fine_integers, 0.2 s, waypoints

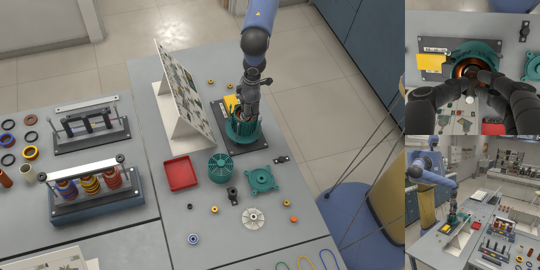R 632 -344 185, 0 -5 -100, 1 100 -5, 11, tips 0 -17 176, 15 17 178, -15 16 178. Base. Camera 1033 484 1357, -15 -54 -83, -96 27 0
63167,-34366,18548,-106,-31381,803,1110,0,-1710,17648,1517,1733,17826,-1517,1565,17821,0,0,0

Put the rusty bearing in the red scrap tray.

63118,-34351,20940,-92,-31370,862,0,0,-175,16999,1517,459,17335,-1517,405,17350,-63,27,-2
